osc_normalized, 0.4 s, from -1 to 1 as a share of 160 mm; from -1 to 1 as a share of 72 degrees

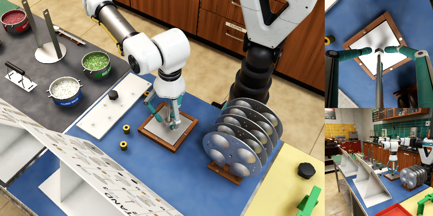R 460 -133 40, 0 0 -100, -37 93 0, 34, tips 0 -25 199, 21 9 199, -18 13 199. Base. Camera 991 162 879, -53 -32 -79, -51 86 0

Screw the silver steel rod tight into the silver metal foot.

[0.000, -0.002, 0.152, 0.002, 0.000, 0.034, 0.29, 0.000, -0.090, 0.006, 0.079, 0.053, 0.003, -0.083, 0.040, 0.003, 0.000, 0.000, 0.000]
